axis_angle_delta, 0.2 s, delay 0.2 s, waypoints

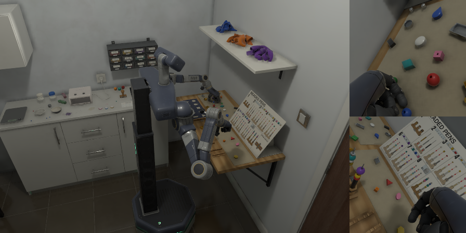R 320 -229 1067, 0 0 -100, 87 49 0, 13, tips 17 27 106, 18 66 108, 6 43 74, -10 40 66, -21 39 59. L 571 418 858, 0 0 -100, -77 64 0, 12, tips 18 -28 106, 17 -66 108, 7 -44 74, -10 -40 66, -22 -39 60. Base. Camera -297 -1358 2062, 23 79 -57, 96 -28 0

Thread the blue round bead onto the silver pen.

right position: 0.0 -0.1 0.0; rotation: -0.89 -0.46 -0.06 0.1; thumb: 0.0 0.0 0.0; index: 0.0 0.0 0.0; middle: 0.0 0.0 0.0; ring: 0.0 0.0 0.0; little: 0.0 0.0 0.0
left position: 0.0 0.0 0.0; rotation: 0.66 0.73 0.20 0.1; gripper: 0.6; thumb: 0.0 -0.5 0.0; index: 0.0 0.4 0.0; middle: 0.0 0.0 0.0; ring: 0.0 0.0 0.0; little: 0.0 0.0 0.0
base: 0.0 0.0 0.0
